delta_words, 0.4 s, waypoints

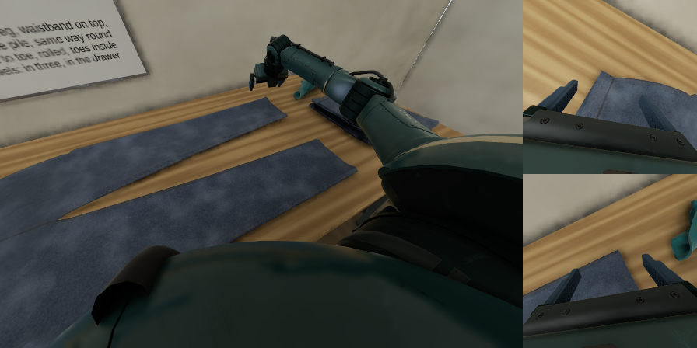R 17 313 740, -18 74 65, 96 -1 27, 110. L -775 314 202, -46 79 42, 67 0 74, 110. Base. Head -30 50. Camera 1228, 0 77 64, 100 0 0

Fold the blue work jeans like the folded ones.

R down 14 L down 14 B500500500
